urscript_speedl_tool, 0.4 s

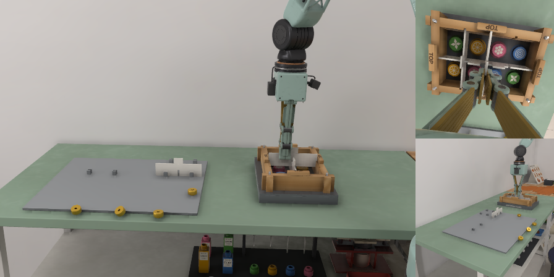R 229 430 1290, -1 100 0, -5 0 -100, 3. Base. Camera 530, 0 29 96, 100 0 0

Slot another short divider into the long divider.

speedl(in_tool([0.000, 0.000, 0.023, 0.00, 0.00, 0.00]), a=5)
rq_move(255)
set_base([0.000, 0.000, 0.000])
